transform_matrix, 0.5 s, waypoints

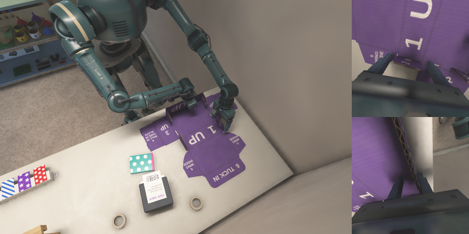R 452 51 16, 10 20 -97, -92 39 -2, 39. L 631 74 37, 16 -16 -97, -92 33 -21, 96. Base. Camera 736 -440 915, -29 38 -88, 74 67 4
right matrix: -0.374 -0.922 0.101 0.452 -0.900 0.387 0.200 0.051 -0.223 -0.016 -0.975 0.016; gripper: 0.039
left matrix: -0.355 -0.921 0.159 0.631 -0.930 0.331 -0.163 0.074 0.097 -0.206 -0.974 0.037; gripper: 0.096
base: 0.000 0.000 0.000

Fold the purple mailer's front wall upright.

right matrix: -0.376 -0.923 0.082 0.453 -0.899 0.385 0.209 0.051 -0.225 0.005 -0.974 0.005
left matrix: -0.354 -0.921 0.160 0.633 -0.930 0.329 -0.163 0.075 0.097 -0.206 -0.974 0.032
